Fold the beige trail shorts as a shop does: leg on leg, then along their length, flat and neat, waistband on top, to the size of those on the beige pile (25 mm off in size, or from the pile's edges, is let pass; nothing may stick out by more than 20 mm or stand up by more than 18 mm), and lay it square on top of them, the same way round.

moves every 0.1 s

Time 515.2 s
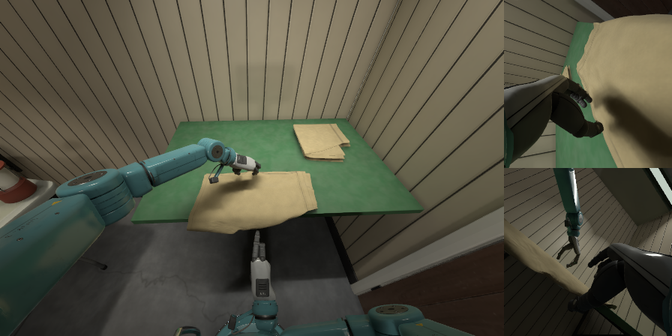C545 R503639300500543590501410543054t515499625i515594626m506543574e569611248 L494626370499591542400501495047t515484624i521422625m504422625e427566298 E500545

R496506499501500500500e494502496
L501500500
hold
hold
Lt500503501i500496501m500504498
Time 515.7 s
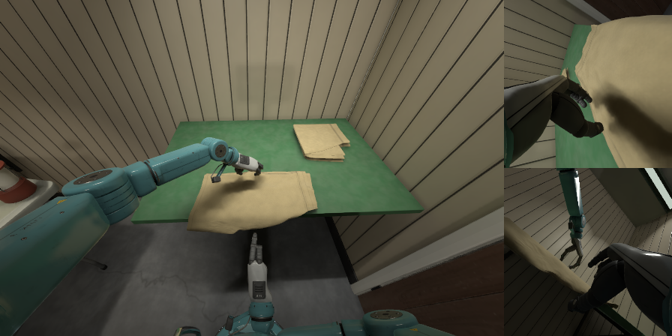C545 R502640300500542591501409542054t515499625i515594626m506543574e567611247 L496626370498591542400500496047t515484624i521422625m504422625e428566298 E500545

Lt500512501i498487501m501520487
Lt500521500i496480500m501529471
Lt500522499i495480499m502529458
Lt500518498i496485498m501515463
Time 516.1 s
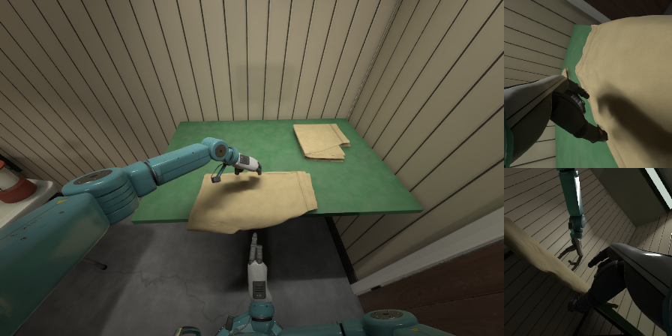C545 R502640300500542591501409542054t515499625i515594626m506543574e567611247 L496626370498591542400500496060t515502625i518403626m505451598e428566298 E500545

Lt500510498i498491498m500506479
Li499496499m501501491
Lm501500496
Lt500494501i499503501
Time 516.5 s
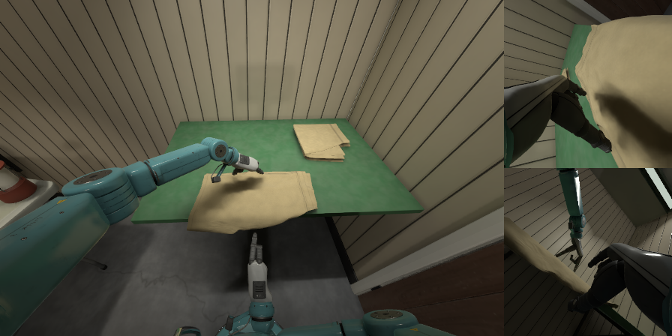C545 R502640300500542591501409542054t515499625i515594626m506543574e567611247 L496626370498591542400500496072t515512623i516395624m506457576e428566298 E500545

L500501500t500489501i499508501m500500499
L500503500t500488501i500512501
L500503501t500487500i500512500
L500503501t500488500i500512500
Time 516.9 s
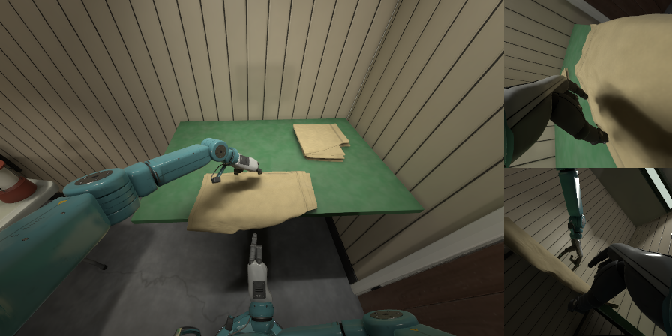C545 R502640300500542591501409542054t515499625i515594625m506543574e567611247 L496627370498591542400500496052t515499624i515407625m506457574e428566298 E500545

L501504500t500488500i500512500
L501504500t500495500i500504500
L501503500t501486499i501513499m500500498
L500503500t500497500i500503500m500500499
